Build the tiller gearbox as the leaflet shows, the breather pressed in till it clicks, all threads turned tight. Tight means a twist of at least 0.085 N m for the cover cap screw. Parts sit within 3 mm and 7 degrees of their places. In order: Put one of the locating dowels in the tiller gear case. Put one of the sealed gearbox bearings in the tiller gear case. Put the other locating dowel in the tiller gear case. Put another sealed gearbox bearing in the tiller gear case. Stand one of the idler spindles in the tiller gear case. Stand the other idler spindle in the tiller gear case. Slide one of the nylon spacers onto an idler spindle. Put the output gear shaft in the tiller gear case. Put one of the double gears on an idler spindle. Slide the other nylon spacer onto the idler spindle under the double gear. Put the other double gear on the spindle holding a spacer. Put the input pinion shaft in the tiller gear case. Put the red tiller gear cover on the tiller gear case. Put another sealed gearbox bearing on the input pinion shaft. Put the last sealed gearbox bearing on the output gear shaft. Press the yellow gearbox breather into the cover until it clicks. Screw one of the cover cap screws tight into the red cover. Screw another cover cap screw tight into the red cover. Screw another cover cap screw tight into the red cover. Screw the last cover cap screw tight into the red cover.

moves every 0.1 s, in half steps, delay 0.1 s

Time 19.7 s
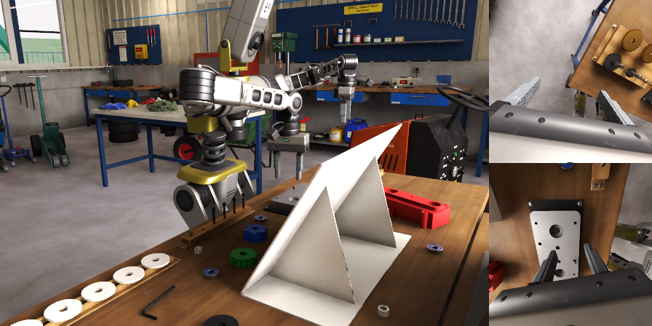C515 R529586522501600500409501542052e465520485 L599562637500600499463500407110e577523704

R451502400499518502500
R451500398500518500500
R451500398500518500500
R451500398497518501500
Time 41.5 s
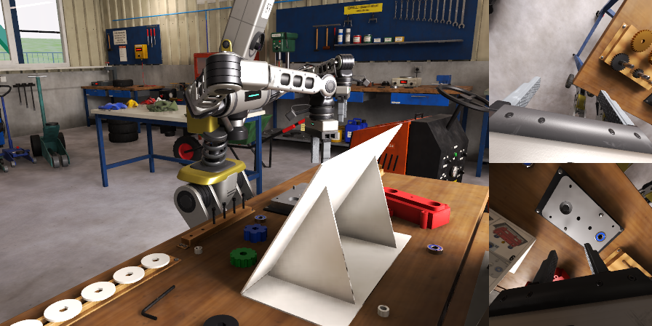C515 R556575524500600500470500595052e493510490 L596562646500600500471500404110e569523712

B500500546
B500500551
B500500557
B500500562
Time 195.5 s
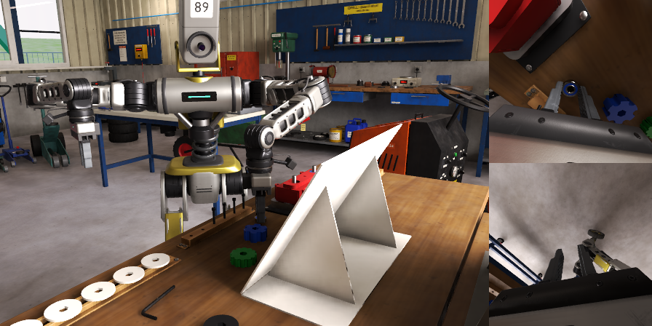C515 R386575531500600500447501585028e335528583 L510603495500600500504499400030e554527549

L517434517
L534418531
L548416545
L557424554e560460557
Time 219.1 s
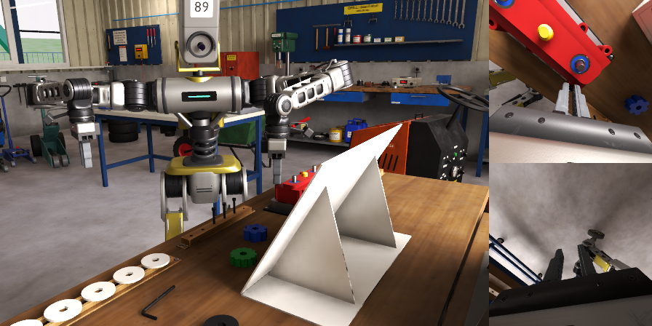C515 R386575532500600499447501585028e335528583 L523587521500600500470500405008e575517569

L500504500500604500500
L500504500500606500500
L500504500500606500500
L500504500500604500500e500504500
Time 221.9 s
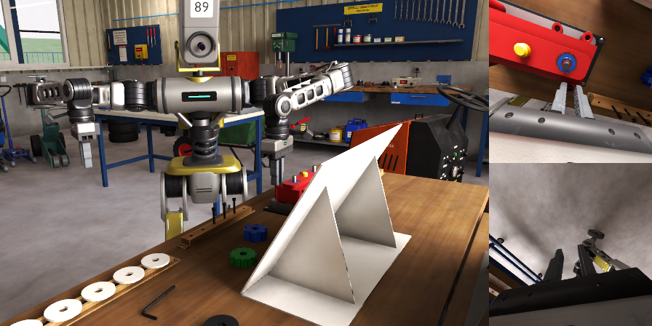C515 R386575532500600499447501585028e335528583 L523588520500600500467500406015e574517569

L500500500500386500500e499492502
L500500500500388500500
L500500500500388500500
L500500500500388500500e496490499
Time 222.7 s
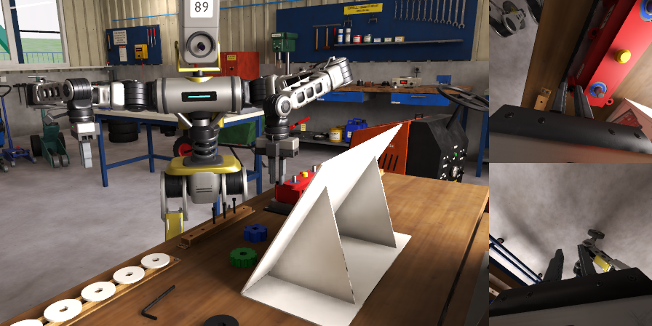C515 R386575531500600499447501585028e335528583 L523588520500600500597500477015e573514569

L500500500500388500500
L500500500500386500500e497488501
L500500500500386500500
L500500500502388501500
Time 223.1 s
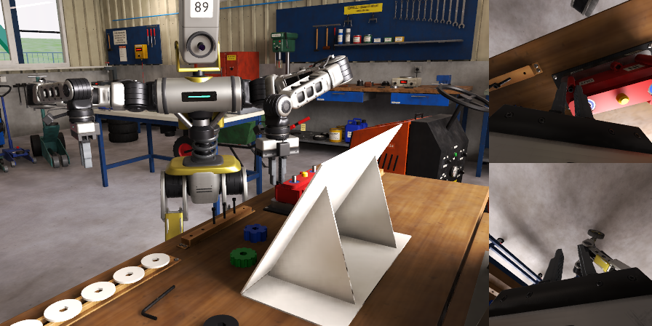C515 R386575531500600499447501585028e335528583 L523588520500600500582500557015e573512569

L500500500502388501500e496488501
L500500500500388500500
L500500500500388500500
L500500500500388500500
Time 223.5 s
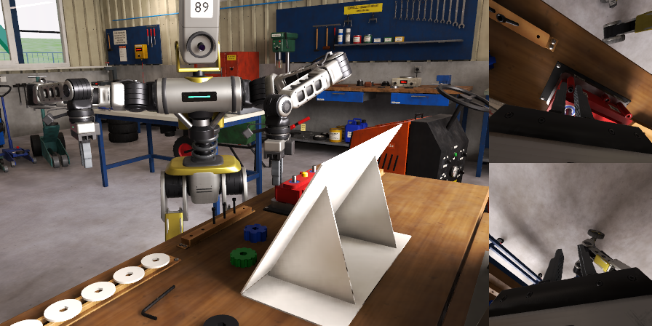C515 R386575532500600500447501585028e335528583 L523588520499600500514500599015e572510569

L500500500500394500500e494484500
L500500500502434501500
L500498500502476501500
hold
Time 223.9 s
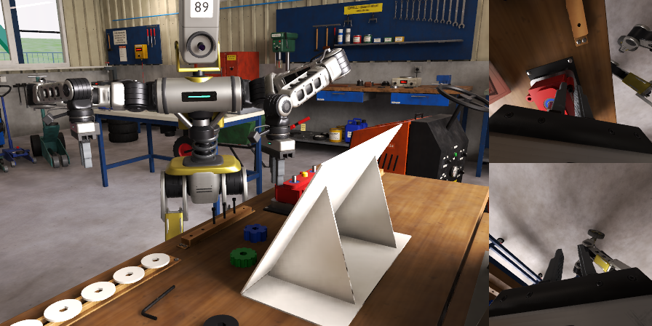C515 R386575532500600499447501585028e335528583 L523588520499600500455499589015e571508569

L500500500500500500484
hold
hold
hold
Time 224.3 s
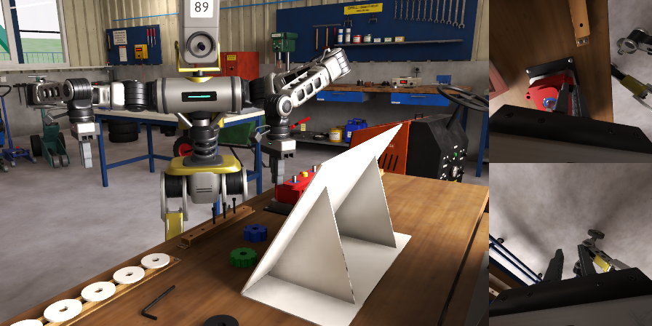C515 R386575532500600499447501585028e335528583 L523588520499600500454499589009e571508569

L500500500498508499500
L500500500498546499500
L500500500500588500500
L500500500500608500500
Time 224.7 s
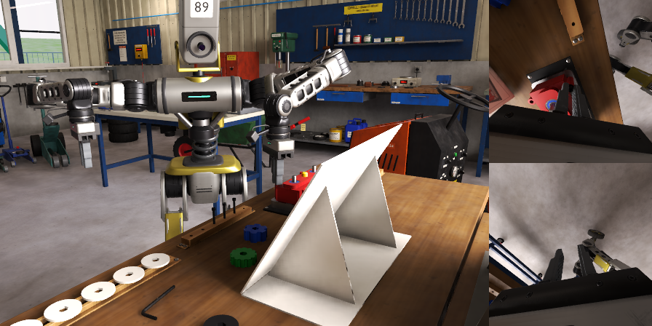C515 R386575532500600499447501585028e335528583 L523588520499600500486500599009e572509569

L500500500500612500500e503508499
L500500500498614499500
L500500500498614499500
L500500500500612500500
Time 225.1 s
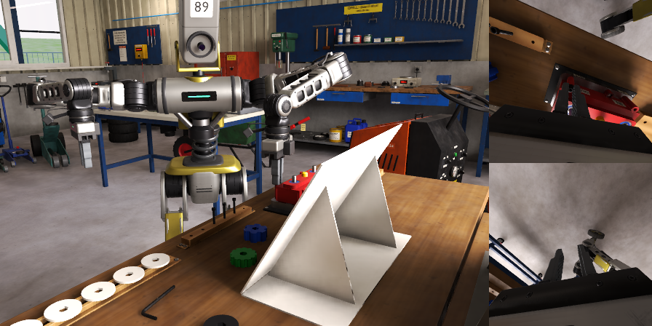C515 R386575531500600499447501585028e335528583 L523588521500600500564500577009e573511569

L500500500500612500500e502506501
L500500500499614502500
L500500500500614500500
L500500500500612500500
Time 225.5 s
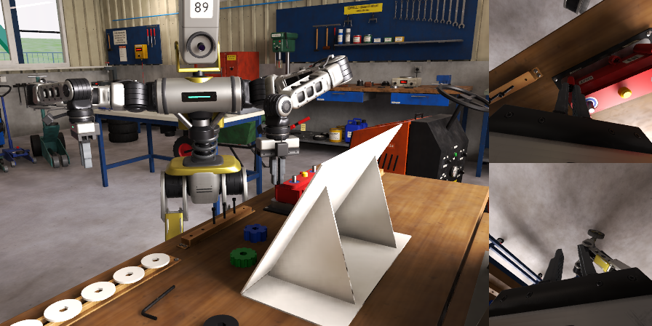C515 R386575532500600500447501585028e335528583 L523588521500600500600500504009e573513569

L500500500499612502500e502504501
L498500499499612502500
L498500499498614499500
L498500499499614502500
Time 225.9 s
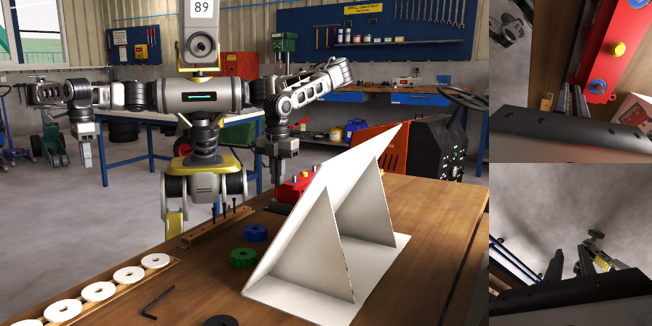C515 R386575531500600499447501585028e335528583 L523588521500600500570500428009e574515569

L500500500499612502500e502506501
L500500500500612500500
L498500499498614499500
L498500499500614500500
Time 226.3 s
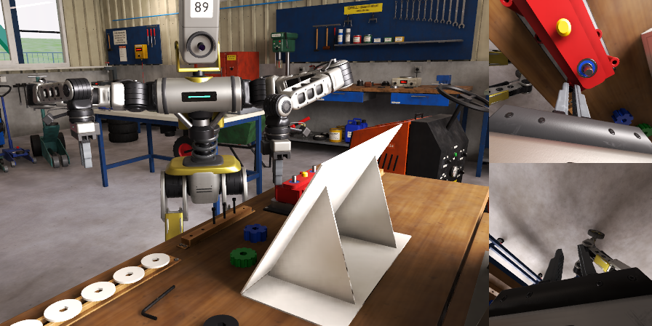C515 R386575531500600499447501585028e335528583 L523588520500600500494500400009e574517569

L498500499499612502500e502504501
L500500500499612502500
L500500500500612500500
L500500500500612500500
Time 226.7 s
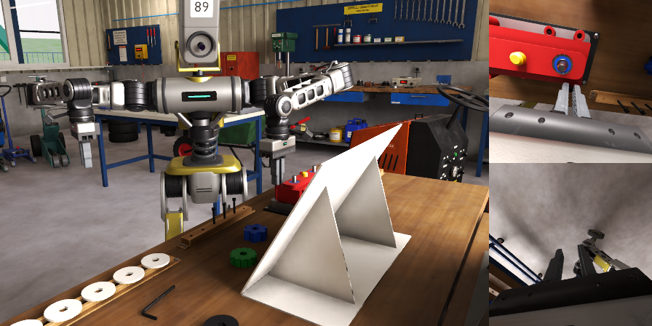C515 R386575532500600499447501585028e335528583 L523588520500600500422500438009e575518569

L500500500500614500500e500502500
L500500500500614500500
L500500500499612502500
L500500500499612502500e500500500
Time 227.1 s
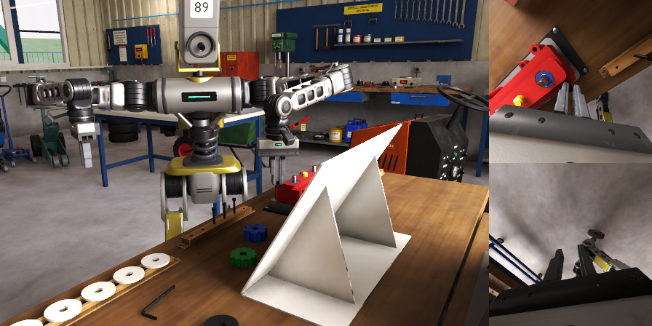C515 R386575532500600500447501585028e335528583 L523588520499600501401499516009e575520569

L500500500498606499500
L500500500498566499500
L500498500500524500500
hold
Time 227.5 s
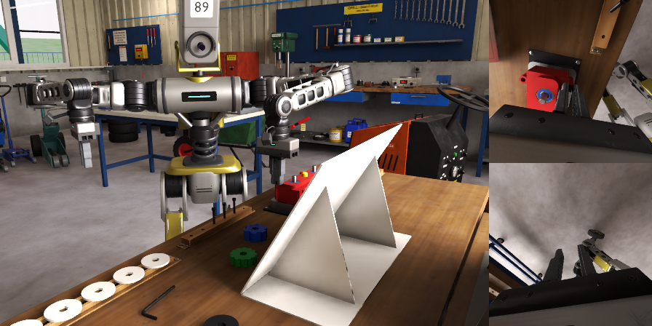C515 R386575531500600499447501585028e335528583 L523588520500600500422500562009e575519569

hold
hold
hold
hold
hold
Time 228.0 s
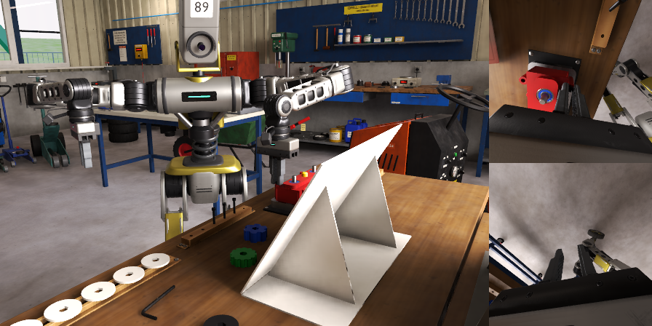C515 R386575531500600500447501585028e335528583 L523588520500600500422500562009e575519569

hold
L499496497500500500510
L499496497500500500506
L500498500
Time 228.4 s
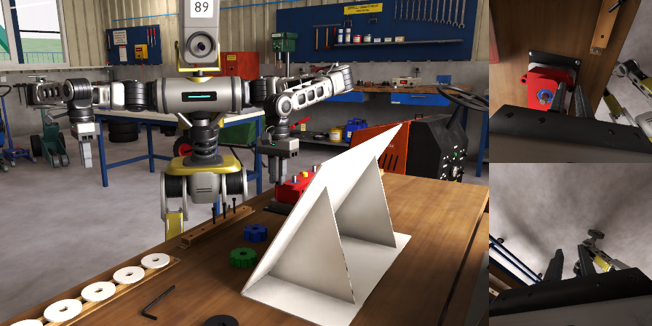C515 R386575532500600499447501585028e335528583 L523588520500600500422500562014e575519569

hold
L501502503500476500500
L500502500500432500500
L500500500500400500500
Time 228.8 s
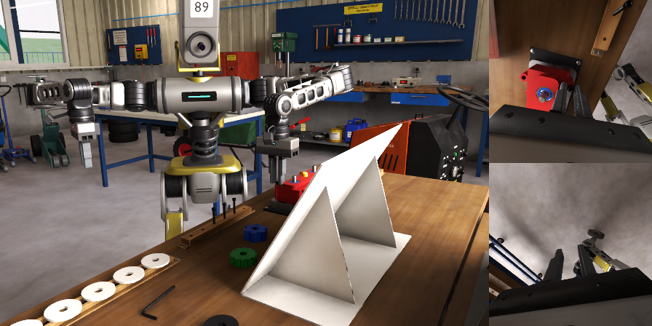C515 R386575532500600499447501585028e335528583 L523588520500600500410500543015e575519569

L500500500500388500500e496490499
L500500500502386501500
L500500500502386501500
L500500500500388500500
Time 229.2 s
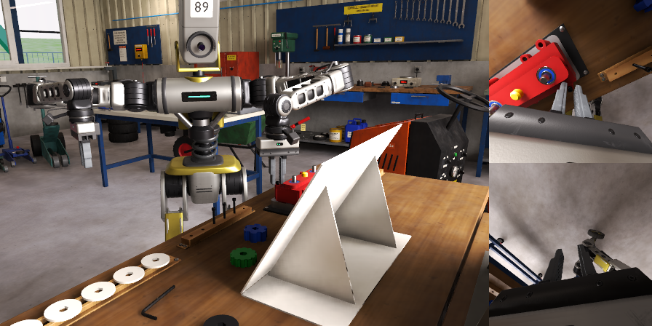C515 R386575532500600499447501585028e335528583 L523588520499600500408500462015e575518569

L500500500500388500500
L500500500500388500500e499490502
L500500500500386500500
L500500500500386500500
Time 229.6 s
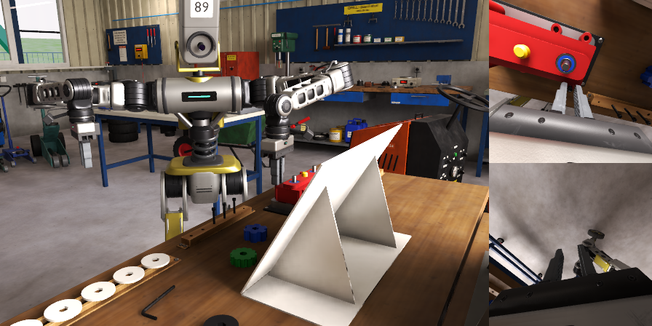C515 R386575532500600499447501585028e335528583 L523588520500600500466500406015e575517569

L500500500502388501500e498494499
L500500500502388501500
L500500500500388500500
L500500500500388500500e497488501
